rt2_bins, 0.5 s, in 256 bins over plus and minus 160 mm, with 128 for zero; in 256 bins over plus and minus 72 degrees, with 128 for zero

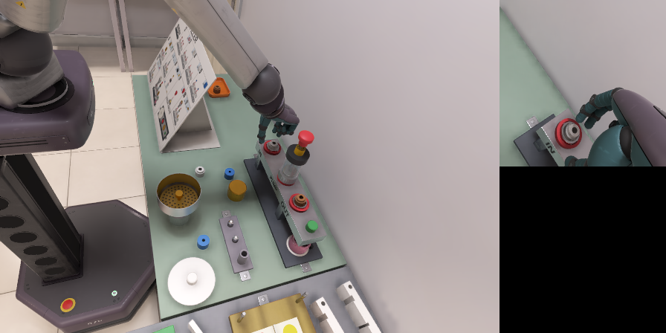R 578 -106 970, 0 0 -100, 91 41 0, 45, tips 15 17 124, 24 77 125, 6 77 125, -10 40 66, -21 39 60. Base. Camera 258 -582 1476, 34 56 -75, 93 -31 19

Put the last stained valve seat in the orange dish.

0 87 60 149 128 128 131 134 128 128 128 128 128 128 128 128 128 128 128 128 128 128 128 128 128 128
